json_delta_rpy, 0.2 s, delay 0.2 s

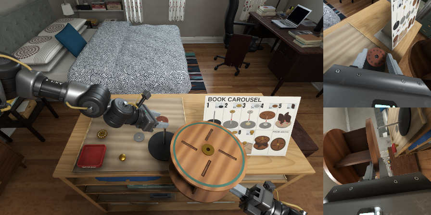R 331 -171 194, 45 89 1, 1 1 -100, 12. L 538 63 226, 47 -60 -64, -79 -62 0, 55. Camera 131 8 734, 68 9 -73, 13 -99 0

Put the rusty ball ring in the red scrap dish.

{"right": {"grip": 0.00}, "left": {"position": {"x": -9.4, "y": 46.3, "z": -15.8}, "rotation": {"roll": 0.1, "pitch": 0.0, "yaw": -3.7}, "grip": 0.41}}
